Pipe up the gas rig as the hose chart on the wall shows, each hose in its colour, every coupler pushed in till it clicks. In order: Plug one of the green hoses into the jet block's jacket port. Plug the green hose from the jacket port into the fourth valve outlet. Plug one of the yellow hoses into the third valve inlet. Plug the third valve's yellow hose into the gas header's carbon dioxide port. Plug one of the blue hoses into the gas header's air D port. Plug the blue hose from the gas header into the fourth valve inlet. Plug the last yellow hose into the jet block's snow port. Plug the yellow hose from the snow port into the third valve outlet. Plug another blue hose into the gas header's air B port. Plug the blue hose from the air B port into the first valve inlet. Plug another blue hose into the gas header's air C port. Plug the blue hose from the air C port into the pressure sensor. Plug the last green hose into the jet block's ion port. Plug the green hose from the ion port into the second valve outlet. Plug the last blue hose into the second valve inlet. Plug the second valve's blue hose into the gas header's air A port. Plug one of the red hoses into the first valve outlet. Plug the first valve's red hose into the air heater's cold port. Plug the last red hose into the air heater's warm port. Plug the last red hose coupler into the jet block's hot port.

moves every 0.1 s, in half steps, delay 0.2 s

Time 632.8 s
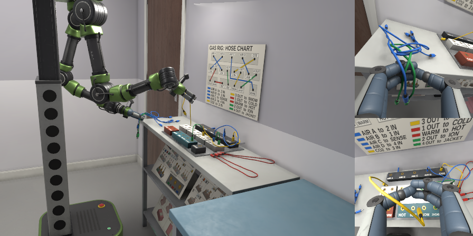C514 R519564601570559540545507411000t500496629i512503630m488502631e409556587 L447612686589540522532481407000t500504629i512498631m488497630e316551692

hold
hold
hold
hold
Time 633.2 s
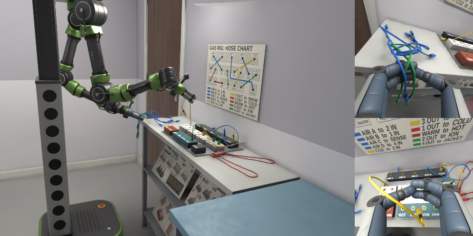C514 R519564601570559540545507411000t500496629i512503630m488502631e409556587 L447612686589540522532481407000t500504629i512498631m488497630e316551692

hold
hold
R495488513
R494478529501502498500
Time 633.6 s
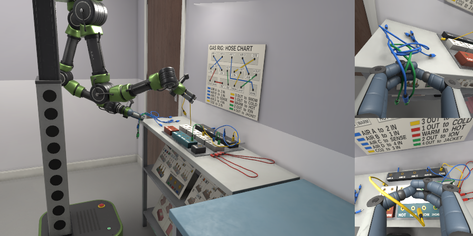C514 R519564601570559540545507411000t500496629i512503630m488502631e409556587 L447612686589540522532481407000t500504629i512498631m488497630e316551692

R494466546
R492458559501504498500
R491452567501504498500
R490450571501506498500
